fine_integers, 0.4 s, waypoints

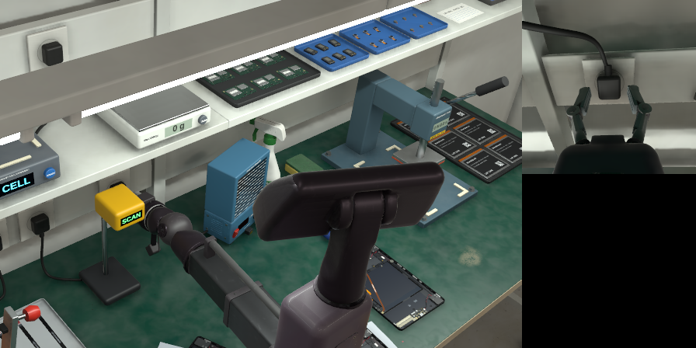R 120 917 147, 0 97 -23, -100 0 -1, 48. Camera -630 -229 1260, 58 56 -60, 74 -66 10
11980,91670,14684,-13774,13753,10832,4823

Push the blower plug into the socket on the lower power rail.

11981,91335,14621,-13772,13746,10829,825
